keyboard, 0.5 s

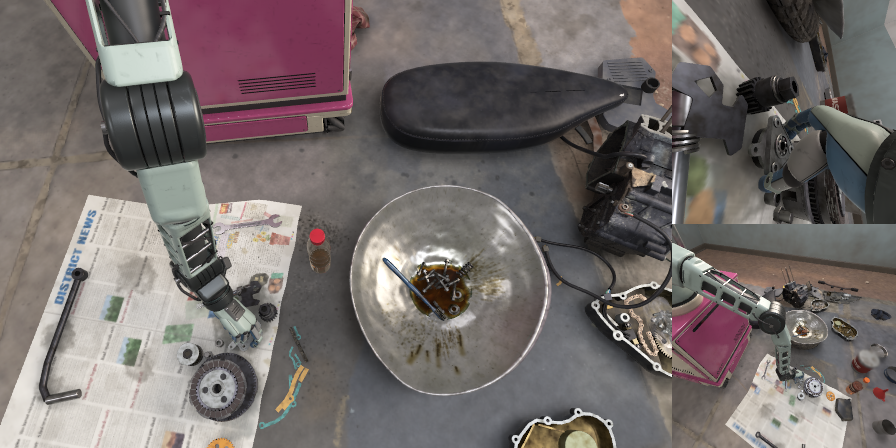R -221 1065 124, -18 90 -40, 89 -2 -46, 62, tips 13 2 105, 20 77 106, 5 76 105, -8 34 55, -18 33 49. Camera 1091, 0 94 35, 100 0 0

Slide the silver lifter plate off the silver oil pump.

> x16 thumb 0 2 -1 index 0 -3 -1 middle 0 -2 -1 ring 0 0 -3 little 0 0 -3
